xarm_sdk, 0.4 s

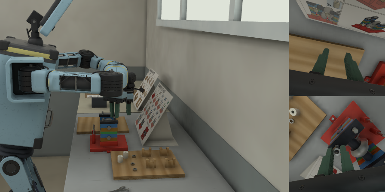R 399 -92 178, 0 -1 -100, -74 67 -1, 16. L 546 226 100, 1 0 -100, -14 -99 0, 35. Base. Camera 70 -1742 648, 27 94 -22, 96 -27 3
right.set_servo_cartesian([398.9, -91.7, 177.6, -179.4, -0.3, -132.2])
right.set_gripper_position(126)
left.set_servo_cartesian([546.3, 226.3, 100.0, -180.0, -0.4, -8.1])
left.set_gripper_position(274)
base.move(0.0, 0.0, 0.0)

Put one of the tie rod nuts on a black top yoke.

right.set_servo_cartesian([398.6, -91.9, 170.4, -179.4, -0.2, -132.2])
right.set_gripper_position(76)
left.set_servo_cartesian([546.4, 226.4, 100.3, -180.0, -0.4, -8.1])
base.move(0.0, 0.1, 0.0)
